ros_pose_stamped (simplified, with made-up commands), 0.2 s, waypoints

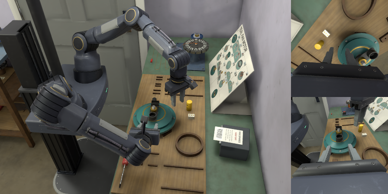R 454 -255 143, 1 91 -42, 100 -1 0, 52. L 562 -80 128, -1 0 -100, -75 -67 1, 36. Base. Camera 605 -986 958, -15 74 -66, 99 15 -6
right_pose: {position: {x: 0.4545, y: -0.2546, z: 0.1427}, orientation: {x: -0.599, y: -0.593, z: -0.383, w: 0.378}}
right_gripper: {position: 0.0519}
left_pose: {position: {x: 0.5617, y: -0.0804, z: 0.1282}, orientation: {x: 0.913, y: -0.408, z: -0.003, w: 0.003}}
left_gripper: {position: 0.0362}
base: {forward: 0.0000, left: 0.0000, turn_left: 0.000}

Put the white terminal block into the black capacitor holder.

right_pose: {position: {x: 0.4545, y: -0.2546, z: 0.1423}, orientation: {x: -0.599, y: -0.593, z: -0.382, w: 0.378}}
left_pose: {position: {x: 0.5855, y: -0.0740, z: 0.1174}, orientation: {x: 0.965, y: -0.262, z: -0.002, w: -0.002}}
base: {forward: 0.0000, left: 0.0002, turn_left: 0.000}
